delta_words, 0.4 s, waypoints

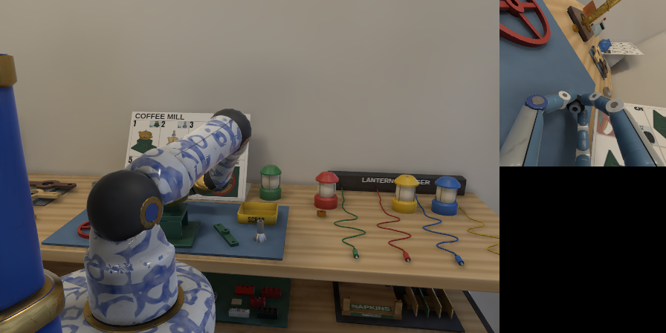R -327 454 1224, -93 30 21, 5 -47 88, 17, tips 0 -19 146, 4 2 145, -22 13 146. Base. Camera 503, 0 28 96, 100 0 0

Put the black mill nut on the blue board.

R right 2 down 9 away 1 tipaway 1 tipleft 6 close 15t500510495i490495493m513492495 B500500500
